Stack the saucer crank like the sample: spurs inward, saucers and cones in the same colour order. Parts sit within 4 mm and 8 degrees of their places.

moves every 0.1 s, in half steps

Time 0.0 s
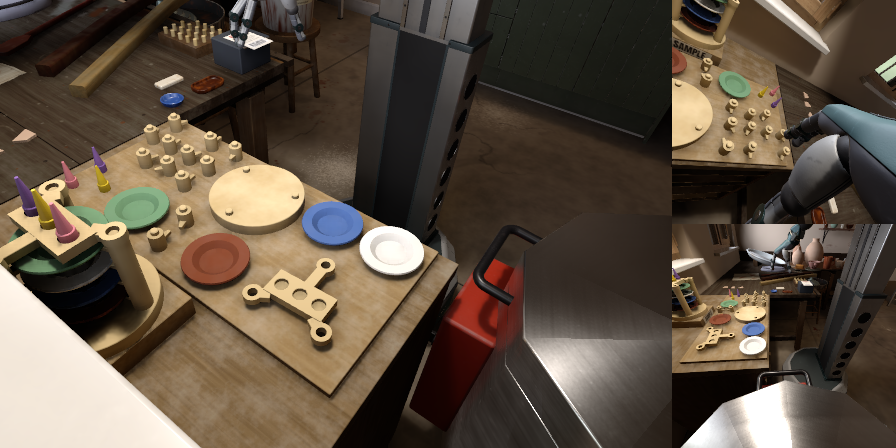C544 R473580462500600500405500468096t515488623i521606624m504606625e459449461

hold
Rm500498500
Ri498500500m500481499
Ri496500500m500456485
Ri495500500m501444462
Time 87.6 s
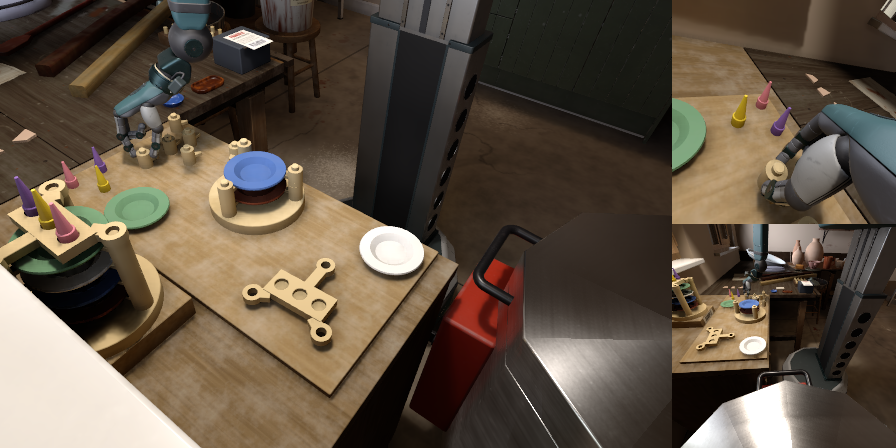C544 R410627433500596473400500499012t515527624i515564626m506544571e456492458

hold
R501474499
R507448493500498500500
R522424480500494500500
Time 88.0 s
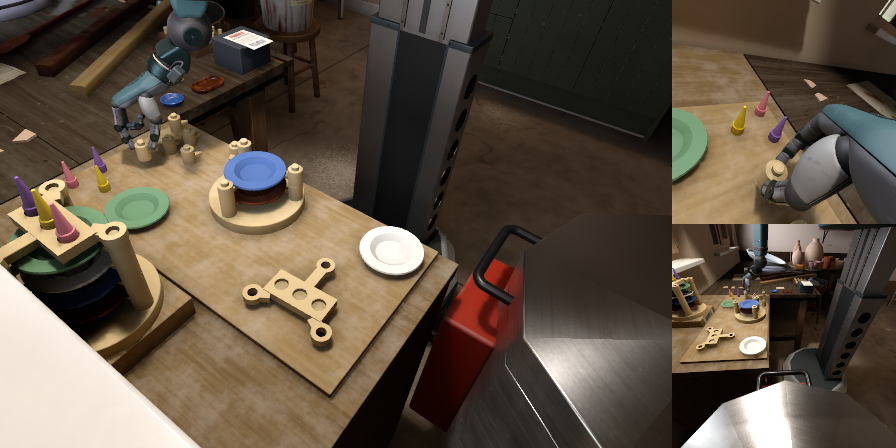C544 R411620432501596473400500498012t515527624i515565626m506544570e457486457

R543416464500490500500
R564432446500484500500
R581454431500480500500
R588470425500478500500
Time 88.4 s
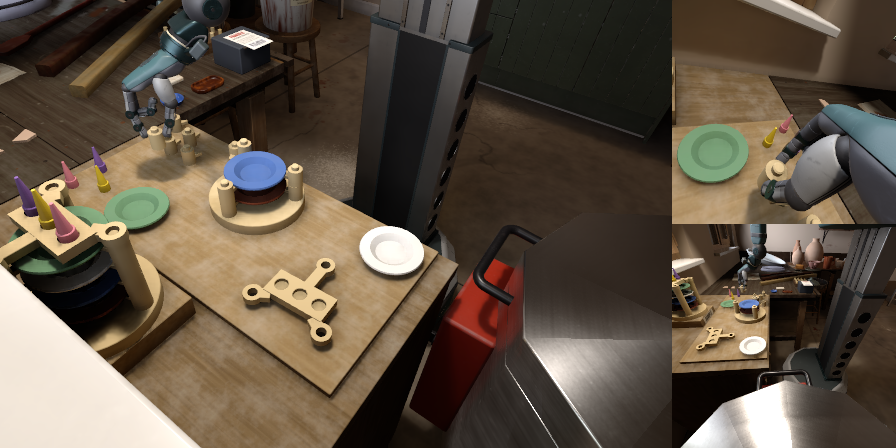C544 R425607421503596473401500486012t515527624i515565626m506544570e462472450

R590476423500476500500
R590480423499476499500
R590478421499474499500
R591480422500474500500
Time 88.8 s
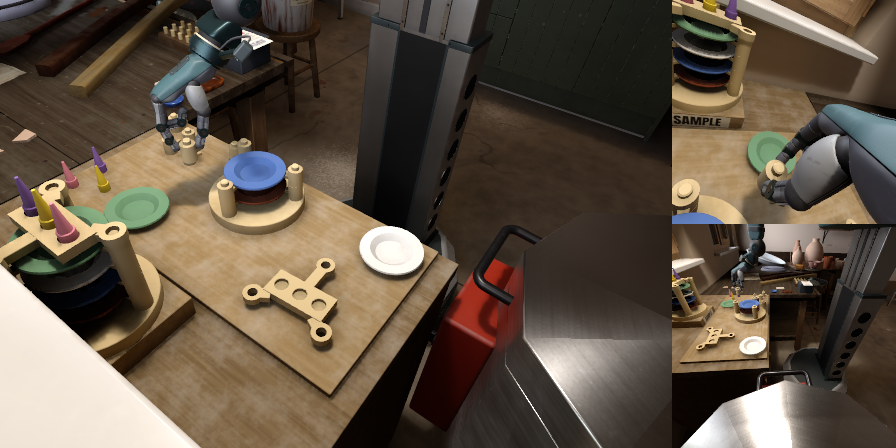C544 R442603407508596474404500471012t515527624i515565626m506544570e471466438

R588480425500474500500
R573490438499480499500
R552498454499486499500
R530502474499492499500
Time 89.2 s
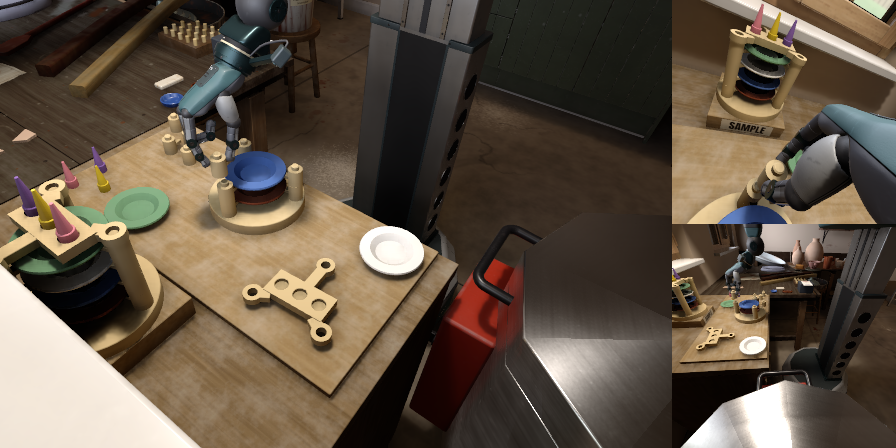C544 R457601394512596475410500456012t515527624i515565626m506544570e480464429

R512500489500496500500
hold
hold
R500512500499502499500
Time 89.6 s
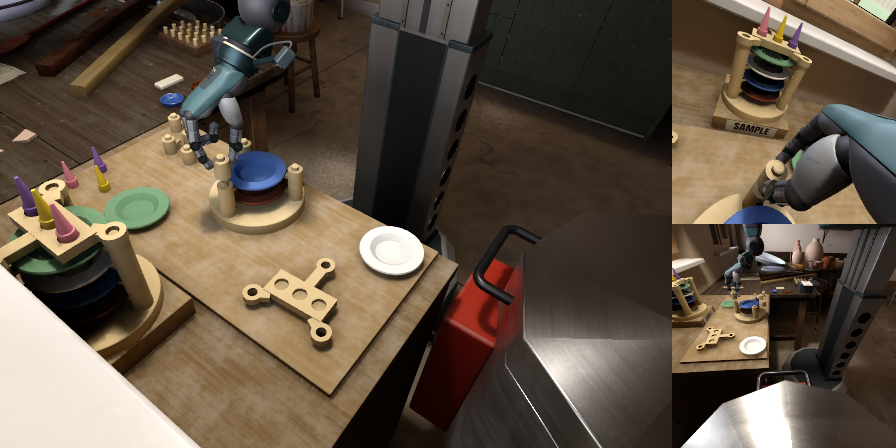C544 R458601394512596475411500455012t515527624i515565626m506544570e481464428

R500524500496504498500
R500526500
R501520501
R501510501
